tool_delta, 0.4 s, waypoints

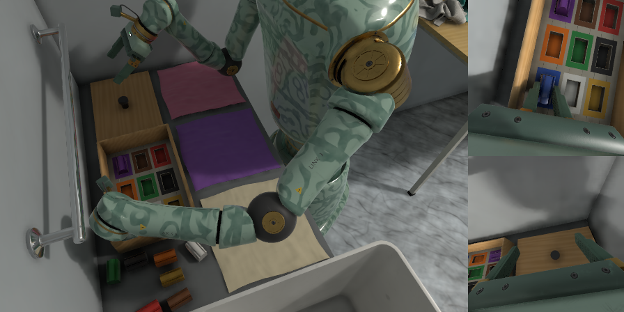R -343 605 763, -72 65 -27, -35 -1 94, 110. L -257 749 350, -16 91 38, 94 3 33, 25. Base. Camera 782, 0 81 59, 100 1 0

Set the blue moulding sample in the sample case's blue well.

R500499500 L500500500501500501515 B500500500
